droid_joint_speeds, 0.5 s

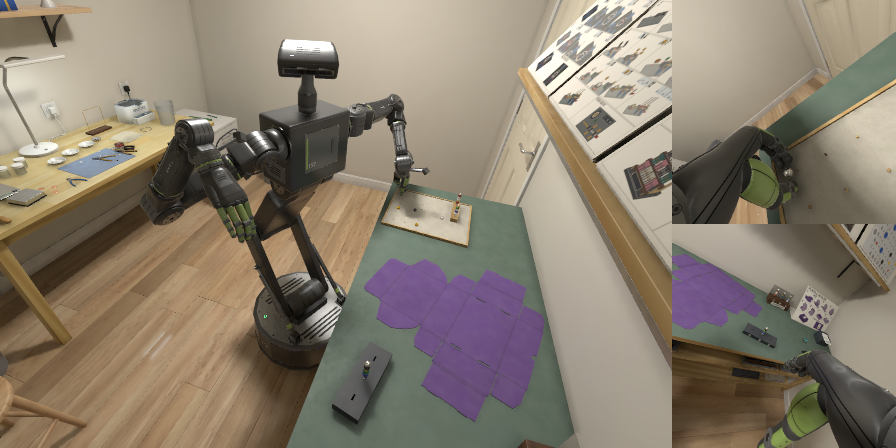R joints -25 68 82 129 93 -110 18, 255 -440 342, 0 0 -100, 100 0 0, 96, tips 15 -12 123, 21 106 124, 4 106 125, -13 107 122, -28 104 102. L joints 86 99 -128 131 45 -94 161, 170 490 25, 1 1 -100, 45 -90 0, 23, tips 15 -28 124, 24 -66 125, 7 -65 125, -10 -41 66, -21 -40 59. Torso joints 451. Base. Camera 853 -756 835, -53 60 -60, 72 69 6

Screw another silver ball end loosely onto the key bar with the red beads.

[0.00, 0.00, 0.00, 0.00, 0.00, 0.00, 0.00, 0.00, 0.000, 0.000, 0.000, 0.000, 0.000, 0.000, 0.000, 0.000, 0.000, 0.000, 0.000, 0.000, 0.000, 0.000, 0.000, 0.00, -0.01, -0.01, -0.01, 0.00, 0.01, 0.00, 0.86, -0.002, -0.010, 0.000, 0.000, 0.011, 0.000, -0.001, 0.011, 0.000, 0.000, 0.000, 0.000, 0.000, 0.000, 0.000, 0.000, 0.000, 0.000, 0.000]
